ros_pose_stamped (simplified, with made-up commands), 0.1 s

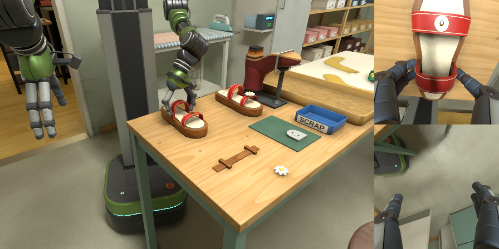R 662 -164 213, 0 0 -100, 100 0 0, 126, tips 0 -75 146, 12 74 147, -12 74 147. L 391 162 55, 0 0 -100, 43 -90 0, 67, tips 0 41 145, 12 -43 146, -12 -43 147. Base. Camera 1189 25 455, -85 17 -50, 21 98 -1
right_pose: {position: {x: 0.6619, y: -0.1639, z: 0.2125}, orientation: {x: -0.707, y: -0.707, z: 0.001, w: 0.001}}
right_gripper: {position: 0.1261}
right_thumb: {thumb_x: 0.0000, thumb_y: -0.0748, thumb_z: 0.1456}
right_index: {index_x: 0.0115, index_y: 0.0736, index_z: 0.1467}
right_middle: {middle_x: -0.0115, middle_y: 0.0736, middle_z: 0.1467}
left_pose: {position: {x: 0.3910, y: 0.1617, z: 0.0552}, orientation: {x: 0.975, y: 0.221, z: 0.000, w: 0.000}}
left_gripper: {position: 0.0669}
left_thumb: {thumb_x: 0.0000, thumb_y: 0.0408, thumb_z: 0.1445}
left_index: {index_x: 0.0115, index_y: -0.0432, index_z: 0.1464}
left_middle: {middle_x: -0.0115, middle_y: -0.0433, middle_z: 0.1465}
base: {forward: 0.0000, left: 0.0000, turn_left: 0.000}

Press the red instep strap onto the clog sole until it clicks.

right_pose: {position: {x: 0.6618, y: -0.1640, z: 0.2121}, orientation: {x: -0.707, y: -0.707, z: 0.001, w: 0.000}}
left_pose: {position: {x: 0.3917, y: 0.1628, z: 0.0686}, orientation: {x: 0.975, y: 0.220, z: 0.000, w: 0.000}}
left_gripper: {position: 0.0715}
left_thumb: {thumb_x: 0.0000, thumb_y: 0.0438, thumb_z: 0.1445}
left_index: {index_x: 0.0115, index_y: -0.0462, index_z: 0.1464}
left_middle: {middle_x: -0.0115, middle_y: -0.0463, middle_z: 0.1465}
base: {forward: -0.0001, left: 0.0000, turn_left: 0.000}
